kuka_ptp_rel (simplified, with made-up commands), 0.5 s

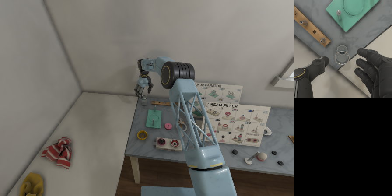R joints -10 62 14 56 -13 65 -105, 905 255 969, -2 0 -100, -62 78 1, 70, tips 0 -48 176, 30 45 178, 0 45 178, -30 45 178. Torso joints 579. Base. Camera 24 206 1736, 73 2 -68, 3 -100 0

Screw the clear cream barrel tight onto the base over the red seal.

PTP_REL {A1 -0.23, A2 1.08, A3 0.03, A4 -2.28, A5 -0.02, A6 1.17, A7 -0.23}
GRIP(67.6)
SET_thumb({thumb_x 0.0, thumb_y 1.7, thumb_z 0.0})
